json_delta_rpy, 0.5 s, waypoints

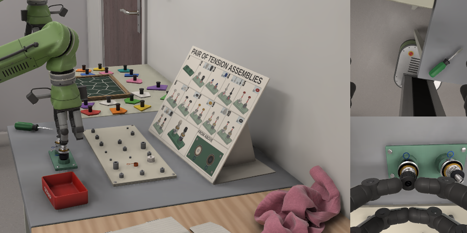R 405 -191 66, 7 0 -100, -5 100 0, 12, tips 19 -13 130, 18 14 131, -18 5 130, -18 -6 130. L 369 198 201, 0 0 -100, 20 -98 0, 126, tips 18 74 147, 18 -74 147, -18 -74 147, -18 74 147. Base. Camera 261 -1535 587, 28 90 -32, 96 -29 2

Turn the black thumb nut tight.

{"right": {"position": {"x": -7.2, "y": -15.9, "z": -1.6}, "rotation": {"roll": -0.1, "pitch": 0.1, "yaw": -58.4}, "grip": 0.00, "thumb": {"thumb_x": -0.1, "thumb_y": 6.4, "thumb_z": -3.5}, "index": {"index_x": 0.0, "index_y": -12.0, "index_z": -6.3}, "middle": {"middle_x": 0.0, "middle_y": -8.4, "middle_z": -4.8}, "ring": {"ring_x": 0.0, "ring_y": 8.4, "ring_z": -4.7}}, "left": {"position": {"x": 0.0, "y": -0.1, "z": 0.0}}, "base": {"forward": -0.1, "left": -0.1, "turn_left": 0.0}}
